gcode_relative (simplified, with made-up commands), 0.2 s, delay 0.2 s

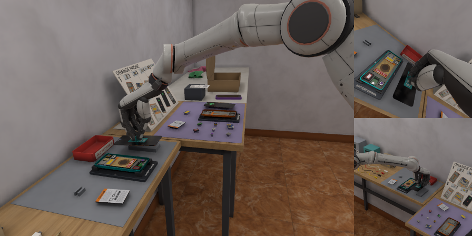R 808 -37 73, 2 0 -100, 90 43 2, 0, tips 22 61 175, 31 78 178, 6 79 178, -18 73 173, -39 76 155. Camera 199 419 409, 63 -69 -35, -75 -66 -5

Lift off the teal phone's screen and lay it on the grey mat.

G91 G1 X2.7 Y-6.6 Z-10.7
